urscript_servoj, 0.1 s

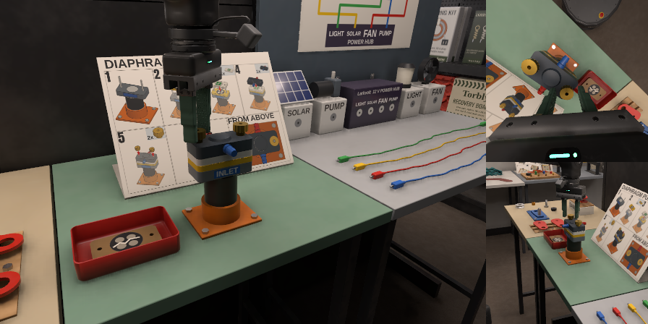R joints -77 40 61 0 79 165, 251 556 178, 0 0 -100, -100 -4 0, 42. Torso joints 430. Camera -204 329 340, 87 29 -40, 32 -95 1
servoj([-1.3504, 0.6993, 1.0689, 0.0014, 1.3708, 2.8830])
rq_move(157)
set_torso([0.430])

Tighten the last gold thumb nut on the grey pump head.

servoj([-1.3494, 0.6856, 1.0473, 0.0013, 1.4066, 2.8695])
